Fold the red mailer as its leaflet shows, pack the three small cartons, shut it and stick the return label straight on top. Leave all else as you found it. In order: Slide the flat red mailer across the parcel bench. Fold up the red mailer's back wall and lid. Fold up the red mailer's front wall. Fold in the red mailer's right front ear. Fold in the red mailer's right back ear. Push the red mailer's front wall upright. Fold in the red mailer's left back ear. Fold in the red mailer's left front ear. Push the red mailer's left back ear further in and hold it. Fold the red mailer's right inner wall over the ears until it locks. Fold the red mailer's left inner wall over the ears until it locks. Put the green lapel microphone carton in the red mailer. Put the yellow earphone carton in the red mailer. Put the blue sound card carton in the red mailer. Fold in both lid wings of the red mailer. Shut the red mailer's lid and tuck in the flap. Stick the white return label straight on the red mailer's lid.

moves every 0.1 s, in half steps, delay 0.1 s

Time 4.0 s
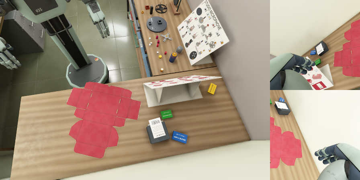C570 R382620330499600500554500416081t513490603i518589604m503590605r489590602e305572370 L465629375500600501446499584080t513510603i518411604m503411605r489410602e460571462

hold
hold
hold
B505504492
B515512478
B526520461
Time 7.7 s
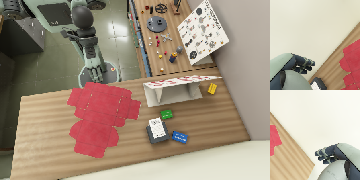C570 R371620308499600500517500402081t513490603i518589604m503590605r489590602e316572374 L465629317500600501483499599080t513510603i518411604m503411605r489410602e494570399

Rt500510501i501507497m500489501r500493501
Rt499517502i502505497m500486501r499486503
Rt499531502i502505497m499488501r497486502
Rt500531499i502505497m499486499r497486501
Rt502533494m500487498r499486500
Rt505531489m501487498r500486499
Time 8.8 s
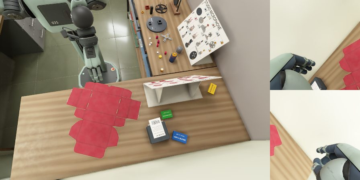C570 R371620308499600500517500402004t519559585i520598600m504554601r489553602e316572374 L465629317500600501483499599080t513510603i518411604m503411605r489410602e494570399

Ri501505497m501490493r502489494
Rm501490493r501489494
Rt503500499i500505496m500491492r501490493
Ri500505497m500492492r501490492
R499498504t504499499i500505496m501492491r501491492
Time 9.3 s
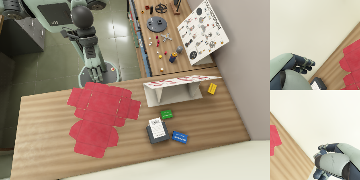C570 R371620308499600500517500402000t523570574i521604597m504538591r491536593e316572374 L465629317500600501483499599080t513510603i518411604m503411605r489410602e494570399

Rt504499499m500493491r501492491
Ri501505496m500494491r501492491
R501498504t499500501m500494491r501494491
Rt496500501i501505496m500496492r501496493
Rt496501501i500505496m500498494r500499495 Lt500501500i500499500
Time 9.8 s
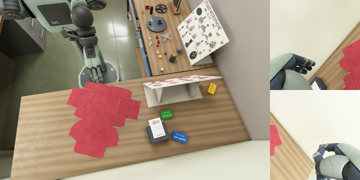C570 R371620308499600500517500402000t528569573i521607594m504527577r493523579e316572374 L465629317500600501483499599080t513510603i518411604m503411605r489410602e494570399

Rt497501500i500505496m500500495r500500496 Lt500506498i500493497m500496498r500498499
Rt497501500i500505496m500501496r500500496 Lt499513493i500487493m500489494r500493496
Ri501504496m500501497r500500496 Lt500517488i500482488m500484490r500486491
Ri501504496m500501497r500500496 Lt499515489i500485489m500484489r500484489
Ri501504496m500502497r500501496 Lt498509492i500489491r500489492
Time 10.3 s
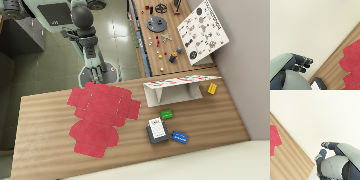C570 R372620308499600500517500402000t523570574i522613590m505526568r493522572e316572374 L465629317500600501483499599080t512522597i518401600m503401600r489403598e494570399

Rm500502497r500501496 Lt499504496i500493493m500494495r500492494
Ri500504496m500502497r500501496 Lt501502497i500495494m500497497r500495496
Ri500504496m500502497r500501496
Ri500504495m500502496r500501496 Lt501501499i500497495
Ri500504495r500501497 Li500500499
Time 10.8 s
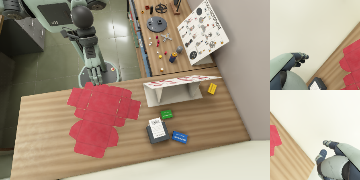C570 R372620308499600500517500402000t522571574i522618585m504529563r493523565e316572374 L465629317500600501483499599080t512531589i517390591m503389591r489389588e494570399

R503522507502496500500i500504495r500502497 L511520498500504500500i500501500
R510564514506490503500r500502497 L530558493502510500500
R517592519508486503500r500502497 L545584487504514501500
R519600517508484503500i500501499r500502497 L549592484506516499500
R519600519508484503500r499502497 L547592484504516499500
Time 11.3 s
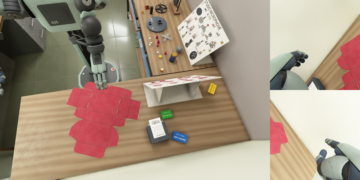C570 R373631310498600503524504403000t522571574i522622580m504530561r493525560e314575371 L470639316500600503489497599080t512531589i517390590m503389591r489389588e500576397

R516602523508484503500 L545590485504516501500
R514598523508484501500e503540460 L545586487504516501500
R514598523508484501500r500500499e507542457 L547588488502516498500
R517598521508484503500e514540456 L545590487502516498500
R517600519508486503500e519542457 L545590485504516501500
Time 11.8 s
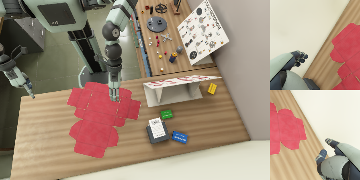C570 R378659316494599510538512408000t522571574i522622579m505530561r492527557e314584362 L483665311502600507505493600080t512531589i517390590m503389591r489389588e508589392

R517600519508486503500e521546457 L547590486504516501500
R517598521508484503500 L545588487504516499500
R515598521508484503500 L543588487504516499500
R513602520508484503500 L541592487504516499500
R513602516508486501500 L537592484502516500500
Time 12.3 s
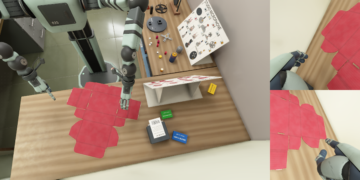C570 R383687321488598517550520416000t522571574i522622579m504530561r492527556e320596350 L496690307503599512520488597080t512531589i517390590m503389591r489389588e511603385

R512600510506488501500 L531594483502514500500
R510600502504490503500e527572470 L521596483502510500500e481582458
R505600493502494500500 L509596483502506500500e474584461
R502600486 L499598482e462590461
R499600482500498500500 L489598480e455598466
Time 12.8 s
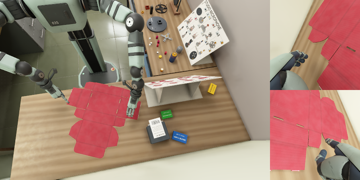C570 R386715322484597521558526423000t522571574i522622579m504530561r492527556e328614341 L503717302504599514531485594080t512531589i517390590m503389591r489389588e506623375

R499576484 L486574486
R499536494 L492534497
R500504500
hold
L499496504
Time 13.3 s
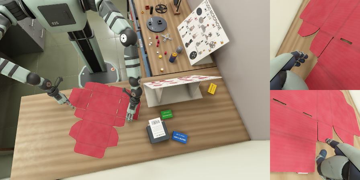C570 R387731319484597521559526424000t522571574i522622579m504530561r492527556e332626339 L502732299504599514531485594080t512531589i517390590m503389591r489389588e500637370

hold
hold
hold
hold
R498498502 L499494506
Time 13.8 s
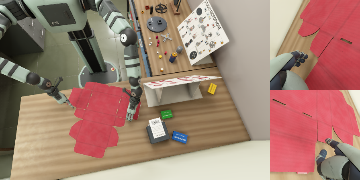C570 R387731319484597521559526424000t522571574i522622579m505530561r492527556e332626339 L502732299504599514531485594080t512531589i517390590m503389591r489389588e500637370

hold
hold
L498498502
hold
R500502502 L498502502
R500520502 L498520502
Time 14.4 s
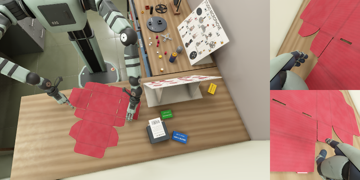C570 R386731318484597521559526424000t522571574i522622579m504530561r492527556e332626339 L502732299504599514531485594080t512531589i517390590m503389591r489389588e500637371

R498538500 L496538499
R498538500 L496538499
R498528500 L498526502
R500518502 L499516504
R499512504i500500499 L499512506
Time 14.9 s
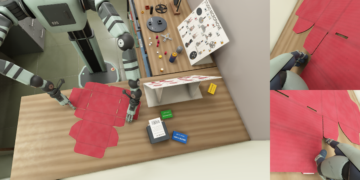C570 R386739318484597521559526424000t522571574i522623579m504530561r492527556e335631339 L502739298504599514531486594080t512531589i517390590m504389590r489389588e496645369

Ri501501498 L499512504
Ri503502497 L497510504m500502502
Ri504503495
Ri505503495 Lm499502503
hold
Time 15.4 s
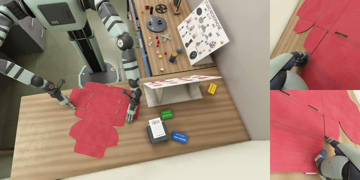C570 R386740318485597519559525423000t522571574i523626575m505530561r492527556e335633339 L502740298504599511531488594080t512531589i517390590m504389589r489389588e495647370

R505496507i501500500 L498504512m499501503
R506490513i498497505 L495500519507502497500m499501503
R502490514i496493510 L491498529
R489494514500502500500 L484498536508500499500m501504504
R475498514 L476498545509500497500m501505504
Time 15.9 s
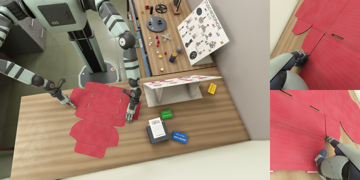C570 R387739320484597520559526423000t522571574i524624576m504530561r492527556e335631339 L501740300505599512532487594080t512531589i517390590m502386590r489389588e498643371

R463500514i499495505 L467498549511502496500m502506504
R460500511i499495506 L465498549511502498500i501500500
R458502509i500494506 L463498549511500498500m502507503
R460502507i500494506 L465498549511500498500m502506503
R460502509 L465500549511502498500m502506502
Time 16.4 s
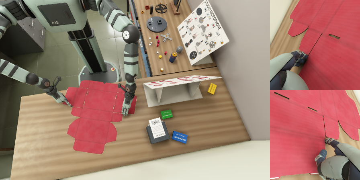C570 R379738323485597520558525423000t522571574i522620582m505530561r492527556e327630341 L493738311506598517531482593080t512531589i517390589m502388591r489389588e503634373

R462504512i499496504e470500511 L465500551511502498500m503505502
R460504511i498498503e472504511 L465500553511500496500e504490503
R460504511i497500501e472498511 L463502551
R462502510i496500500e474498512 L463504551i500500501
R464502510 L465504553m503503502
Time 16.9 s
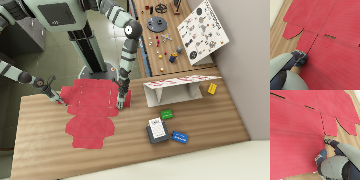C570 R369739325485597520559524423000t522571574i523621581m505530561r492527556e318629344 L484737323508597522530476592080t512531589i518390589m503391591r489389588e506629375

R462502510i498500499 L465504553
R464502510i501499500 L463504553m503502502
R466500510i503498502 L463504553
R470500509i505496504 L468504547i500502501
R476500508i505495506 L473506540
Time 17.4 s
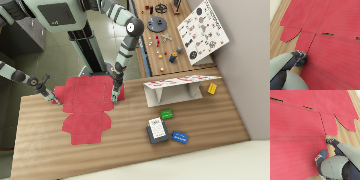C570 R359739327485597520558525423000t522571574i521622579m505530561r492527556e311628348 L475737334508597522530476592080t512531589i518389589m503390591r489389588e508628377

R483500507i504496505 L481506531m502502502
R489500504i501496505 L488504522
R492494497i496497505 L500496510
R494486489i492497505 L508490499i499502501
R496488489i490498503 L509490495m501502501
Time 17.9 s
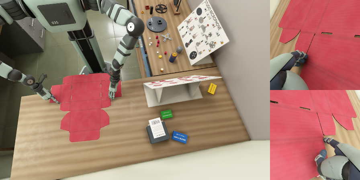C570 R355738328485597520559525423000t522571574i526619583m505530561r492527556e308627351 L471737340508597523530476592080t512531589i518390590m504390592r489389588e509627377

Ri494501499 Li499500500m499499499
Ri501504495 Li500499499m498498498
Ri504504496
Ri505503496
Ri503503496
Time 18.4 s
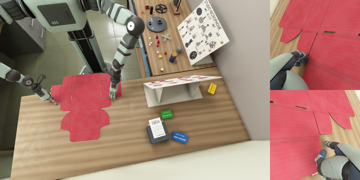C570 R354737326485597520558526423000t522571574i520620583m504530561r492527556e308626351 L472736339509597524531474592080t512532589i517390590m504390591r489389588e509626377

Ri501500500
R502500502
L500500502
hold
hold
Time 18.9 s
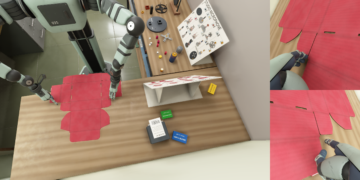C570 R355737326485597520558526423000t522571574i522621581m504530561r492527556e308626350 L472736339509597524531474592080t512532589i517390589m503390591r489389588e509626377

hold
R500490488498488498500 L484478497493512503500t500497503i500503503m500503503r500504503
R500482474495476495500 L466460494487526506500t500493506i500507506m500507506r500507506
R503482468495474495500 L448458497485530508500t500490508i500510508m500510508r500510508e509488510
R506488466495472495500 L434466505484528510500t500490507i500511508m500511508r500511508e500496500
R509492461495472495500 L421480511487524508500t500493505i500511507m500511507r500512507e486502486
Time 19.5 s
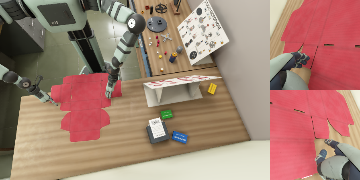C570 R355734321485598516569522431000t522571574i522621581m505530561r492527556e308624350 L465730338508598516545482587080t512526594i517396595m503396596r489395593e510623379

R511498459497472495500 L410496517489522506500t500495503i500511507m500511506r500511507e472516471
R511502457497472495500 L405504521491520507500t500496502i501505503m500506503r500505503e469524468
R512502455497474495500 L407504523493518507500t500495503i501505503m500504503r500504502
R514502456497474495500 L407504523493518507500t500493503m500502501
R516504456497472495500 L409508523493518507500t500500499i500504501r500502501
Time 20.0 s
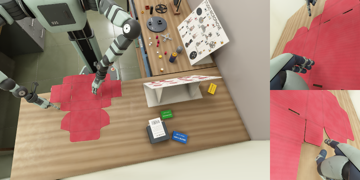C570 R358734309486599509585517451000t522571574i522621581m504530561r492527556e314626347 L441728341503600505563494577080t512516600i518410604m504409604r489408601e503627372

R513504458497472495500 L413522522493516505500t500489502i499508502m500506500
R513504458497474495500 L422536519493514505500t500498501i500499500m500501500e451554476
R516512468498478498500 L453536512t500496501i500501500m500501500
R515520482500484500500 L487528506498504502500t500491502i500504501m500502501
R511520494 L502522502t500502500i500498499m500498500
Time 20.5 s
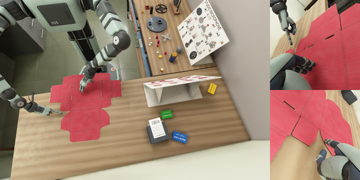C570 R362737297488599503596512475000t522571574i522621581m504530561r492527556e325633342 L419736346499600499573501568080t512508603i518415605m504412605r489410602e490639365

R506516499 L504518503t500504500
R502508502 L504514503i500491497
R500502502 L505514505t500505499
Lm500497500
Lt501504499
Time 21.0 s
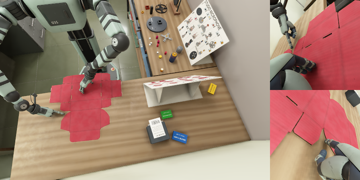C570 R363740296488599503596512476000t522571574i522621581m505530561r492527556e327636342 L419738345499600498573503568080t512508604i517415605m503412605r490410602e490640365

Lt501504499m500496500
Lt501505498
L507514507500500498500t501505498m500496500
L507512509486500498500
L506512513470500495500
L508512513463500494500t502503499
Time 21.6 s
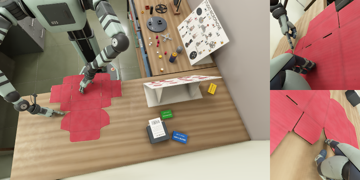C570 R363740296488599503596512476000t522571574i522621581m505530561r492527556e327636342 L419738345499600494573505568080t512511603i517414605m504409605r489410602e490641365

R504498503 L508512513463500494500
R513498504 L508512512468500495500
R525498506 L507512507478500496500t503502499m499501500e490542511
R537498506 L508512503488500498500t503501499
R548498506 Lm500502501
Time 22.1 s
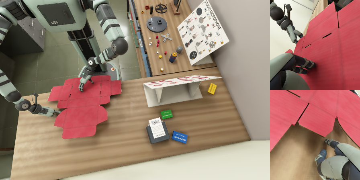C570 R366740297488599503596512476000t522571574i522621581m504530561r492527556e329636341 L419738346504593465574521564080t512511602i517414605m503408605r489410602e488652367

R546498506 L508510501498500500500t504500500m500503501
R536500506 L508510501500500500500t501499500i501496499
R519500505 L506510499512500502500t502501500i500503501m500506501
R508498503 L507510497522500504500t502492502i500511503m500510501
L509510495530500505500t503479504i499519504m501514502
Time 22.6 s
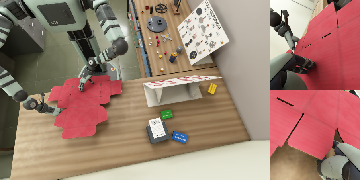C570 R375740298488599503596512476000t522571574i522621581m504530561r492527556e333636340 L419738346504594467574519564080t511511602i518412605m503408605r489410602e488650367

R500496500i501501498 L509512495534500506500m501512501
R502494502i501503495 L509514495536500504500t503480503i500513502
L512518498536500504500t502480502i500507501
Ri500503495 L514520502524500500500t501489502i500499500m500505502
Rt501499499 L513522506513500496500t500499501i500495499m500502502
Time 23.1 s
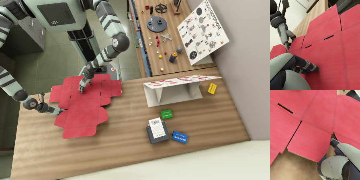C570 R375740299488599503596513476000t522571573i523621581m505530561r492527556e332635340 L418737345497600494573506568063t513495606i517426608m503413604r489410602e490641365

R506492499498500498500t500499500i498502498 L513522508t499506500i500492499m500501502
Rt501498499i497500501 Lt499510499i500492498m500501501
Rt502497500i496497504 Lt500512498i500492498m500500501
Rt501496501 Lt500511498i500494498
Ri499500501 Lt500509498i500496499m500500502
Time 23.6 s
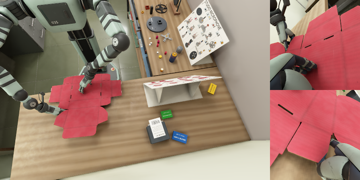C570 R375740299488599503596513476000t523569573i521619583m505530561r492527556e332635340 L419737345497600497573505568071t513498606i517417606m503411604r489410602e490640365

Rt500498499i501503497 Lt500507498
Rt501500497i503506493 Li500498500
Rt502503494i504505493 Lt500504499
Rt502505491i504503495 Li500499500
Rt502506489i503503495 Lt500503499
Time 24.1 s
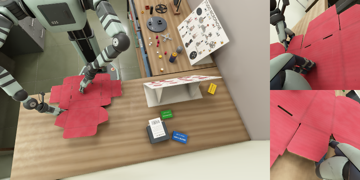C570 R375740298488599503596513476000t524567571i523620582m505530561r492527556e332635340 L419737345497600497573505568080t513507604i517413605m503410604r489410602e491640365

Rt502506491i501504495
Rt502504496i498504494
Rt501501505i495504496 Lm501501502
Rt498496514i493502498
hold
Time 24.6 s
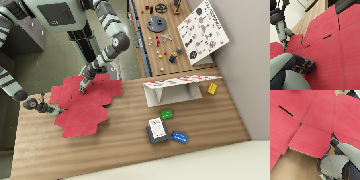C570 R375740298488599503596513476000t527574562i524622579m505530561r492527556e332635340 L419737345497600496573505568080t513509603i517412605m502410604r489410602e491640365

hold
Rt500498503i504500500
Rt501498499i508502497
R502492502499494494500t502497500i510503495
R503486507498486489500t502496501i509502495
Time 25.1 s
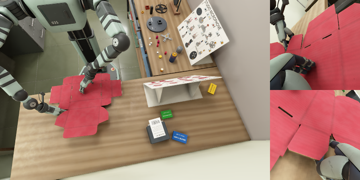C570 R375740298488599503596512477000t526569573i524622580m504530561r492527556e332635340 L419738345497600497573504568080t513509603i517412605m503409604r489410602e490640365

R503482507498484486500t501496501i505503495 Lm501501501
R505480507498482486500t500499499i499503495
R507482509498482486500t499503498i493503496 L505516509501500492500
R507486509498482486500i490502496 L505516509498500489500e490514498
R507488509498482486500t499504499i490500498 L502516511494502487500
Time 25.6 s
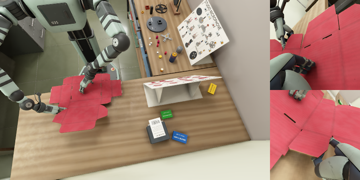C570 R376736299499600500600501491000t527567573i522622580m504530561r492527556e329635341 L419737345499600494573505568080t513510603i517412605m502409603r489410602e490641365

R509486508500482486500t499502500i494500499 L502516511494502485500
R510486512500482486500t499501501i502501500 L502518511495500483500m501503502r500501500
R511490516500482486500i510499502 L502518511493500483500t500501500i500499499m502502502r500500499
R511492520502482488500i510500501 L502518511490502484500m503502503r500499500
R512492524502480488500i510503498 L502516511490502484500i501499500r500499500
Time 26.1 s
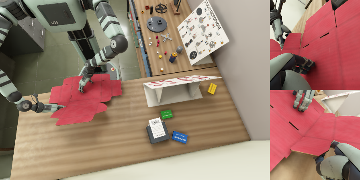C570 R377734301510599500599490505000t525570573i514618583m504530561r492527556e328637341 L419738346507598484573506568080t513510603i517411604m501409603r490411602e487643364

R517492531502476490500i510504496 L502514512487502480500
R522494538501470494500i511507492 L500516512480502474500m504501502
R520492540499476504500i511505492 L500516514476500474500
R511490540498486514500i510503494e503462494 L500516512476500474500t501499500m505502501
R503490545494496521500i510502495e501446494 L500514510485502481500
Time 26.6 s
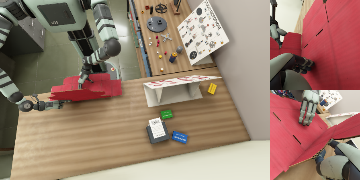C570 R382732307516599504596484524000t525570574i523622580m505530561r492527556e330637341 L418738347523591466573507568080t512511603i517410604m502409606r489409602e476646361

R496492548494500525500i508503495 L503512507495502491500e491516503
R495496544495504528500i504503495 Lt503499501i503502501e511516506
R496498538496506526500i501503495 Li504502501
R494500534496506524500i498503495 Lt504498501
R494500534496506522500i495500499 L506512503t505498500
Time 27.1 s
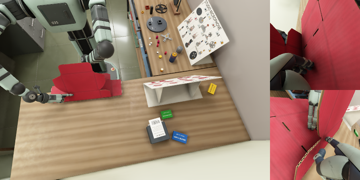C570 R380729317493600498598507521000t525570574i525624577m505530561r492527556e331621340 L418738347530586458574507567080t510511603i516410604m505410606r489409602e470647359

R496500526497504516500i495496505 Li505502501
R498504514i500493509 Lt506498501m501502500
R499506496503496494500i507495508 Lt507497502
R502508478505490483500i509495507 Lt508496502i505502501m500501500
R501510468506488477500i509493508 Lt508495501m499500499
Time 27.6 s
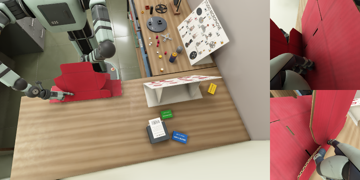C570 R380729319491600498598510519000t525570574i520622580m505530561r492527556e331622340 L418738347530586459574506567080t510511603i517410604m506412606r489409602e471648360

R500510465506488475500i509493507 Lt509495501i505503501m498499499
R497514459507494473500i507496503
R494518452507502473500i504502497 Li506504502
R489516458505510483500i497504495 Lt509495501
R487510471500516498500i491504495 Lt510495501i506506502
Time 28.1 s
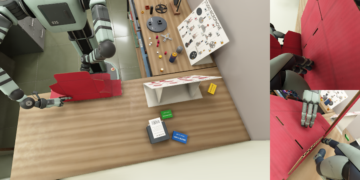C570 R382732309514599503596486524000t525570573i529617584m505530561r492527556e329636341 L418738348530586459574506567080t511510603i517408603m504411605r489409602e471647360

R488506478497520506500i491504494 Li506506502
R487504480499522506500i491503495 Lt510496500i506506502
R490504484499520508500i495501498 Lt509497500
R492506488498518512500i501499502 Li505506502
R494506489500516514500i505497505 Lt510497500
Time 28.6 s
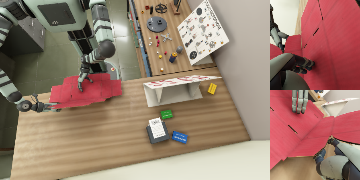C570 R378734302512599501599488507000t525570573i517623577m504530561r492527556e327638342 L418738347530586459574506567080t512510603i518410604m504411605r489409602e471647359

R495506491500516512500i505498504 Li505505502
R499502494499512508500
R500500500499504504500 Lt508496501
Ri501500500 L505514505
Lt504496501
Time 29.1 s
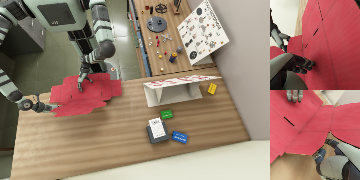C570 R376735300503600500600497495000t525570573i522621581m504530561r492527556e328636341 L418738347530586459574506567080t512511602i518411604m504411605r489409602e471647359

R498498500 Lt506496501
R467494501500498502500 Lt504496501
R427490500501498504500 Lt501496501
R404492504501504504500 Lt504496501
R399496511500512502500 Lt506497501
